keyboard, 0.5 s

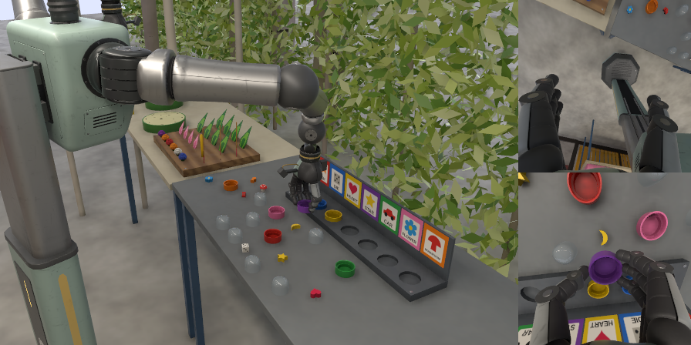R 128 696 1256, -4 100 4, -42 -5 90, 46, tips 0 -31 144, 23 25 146, 0 32 147, -23 25 146. L -446 320 1508, 0 100 -1, 69 -1 -73, 126, tips 0 76 145, 23 -74 147, 0 -74 147, -23 -74 147. Base. Camera 780, -1 43 90, 100 2 0

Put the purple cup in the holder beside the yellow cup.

R> d100 f6 s48 x14
